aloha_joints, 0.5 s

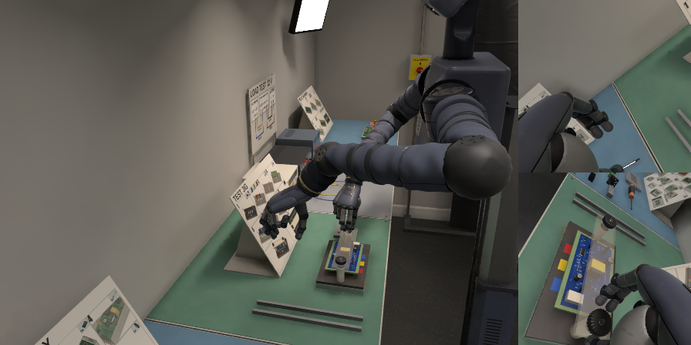R joints 33 54 -81 120 46 -38 -8, 314 -104 104, 0 0 -100, 26 97 0, 36, tips 15 21 124, 24 72 125, 6 73 125, -10 40 66, -22 39 59. L joints 76 95 -91 135 51 -52 53, 410 359 312, 0 0 -100, -100 0 0, 40, tips 15 -19 124, 24 -74 125, 6 -75 125, -10 -40 66, -21 -39 60. Torso joints 930. Base. Camera 170 1248 822, 30 -88 -36, -95 -30 -5
[1.328, 1.661, -1.592, 2.348, 0.886, -0.912, 0.925, 0.42, 0.015, -0.019, 0.124, 0.024, -0.074, 0.125, 0.006, -0.075, 0.125, -0.010, -0.040, 0.066, -0.021, -0.039, 0.060, 0.574, 0.947, -1.419, 2.092, 0.802, -0.655, -0.131, 0.38, 0.015, 0.021, 0.124, 0.024, 0.072, 0.125, 0.006, 0.073, 0.125, -0.010, 0.040, 0.066, -0.022, 0.039, 0.059, 0.930, 0.000, 0.000, 0.000]

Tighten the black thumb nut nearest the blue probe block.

[1.328, 1.661, -1.592, 2.348, 0.887, -0.911, 0.924, 0.42, 0.015, -0.019, 0.124, 0.024, -0.075, 0.125, 0.006, -0.075, 0.125, -0.010, -0.040, 0.066, -0.021, -0.039, 0.060, 0.600, 0.941, -1.440, 2.069, 0.866, -0.645, -0.192, 0.38, 0.016, 0.022, 0.124, 0.024, 0.072, 0.125, 0.006, 0.073, 0.125, -0.010, 0.040, 0.066, -0.021, 0.039, 0.058, 0.930, 0.000, 0.000, 0.000]
